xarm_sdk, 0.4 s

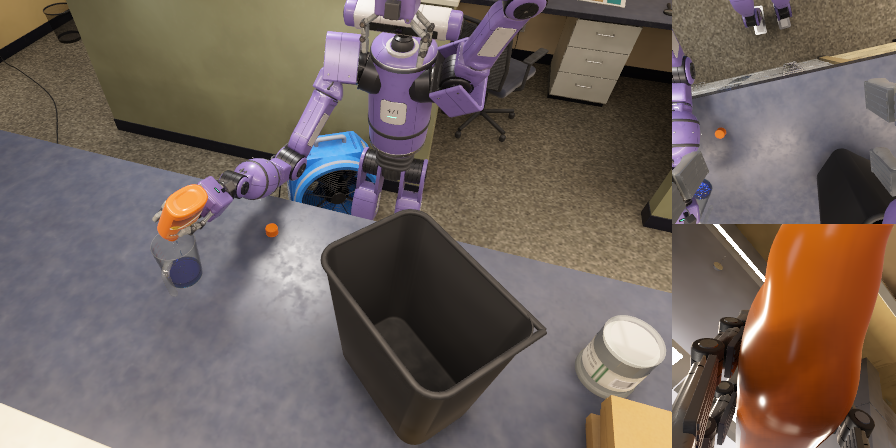R 789 -360 294, 94 -9 32, 26 81 -53, 59. L 336 40 557, 0 0 -100, 0 100 0, 128. Camera 1402 260 1124, -64 -22 -73, -32 95 0
right.set_servo_cartesian([789.2, -360.3, 294.2, -59.0, 51.7, -70.3])
right.set_gripper_position(393)
left.set_servo_cartesian([335.7, 40.3, 556.9, -180.0, 0.0, 180.0])
left.set_gripper_position(850)

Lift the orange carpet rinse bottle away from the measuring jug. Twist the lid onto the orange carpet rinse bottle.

right.set_servo_cartesian([789.8, -355.8, 291.2, -61.4, 50.2, -72.1])
right.set_gripper_position(333)
left.set_servo_cartesian([335.6, 40.2, 556.9, -180.0, 0.0, 180.0])
